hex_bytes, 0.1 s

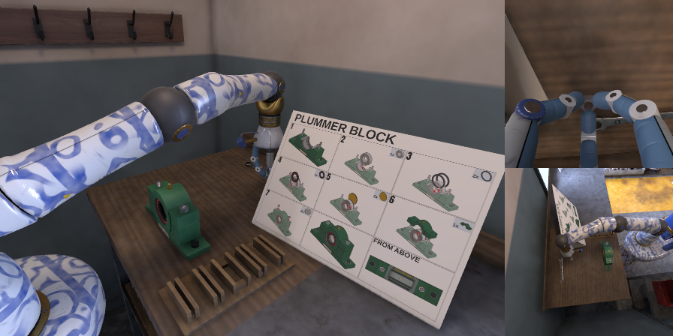R 49 377 750, 1 100 1, -4 -1 100, 13, tips 0 -14 146, 12 7 146, -13 7 146. Base. Camera 1292, 0 43 90, 100 -1 0

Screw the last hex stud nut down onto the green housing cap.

8257F175B80281F6CEFFF800800800800800800800800800800800800
